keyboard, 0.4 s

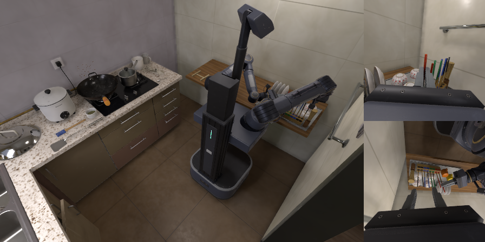R 709 734 849, 27 84 47, -87 0 49, 40. L 701 868 1056, 100 -2 -5, -5 -2 -100, 4. Base. Camera 1782, -2 72 70, 100 3 0

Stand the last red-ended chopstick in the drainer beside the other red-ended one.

L> d3 f22 s3 i1 j1 z15
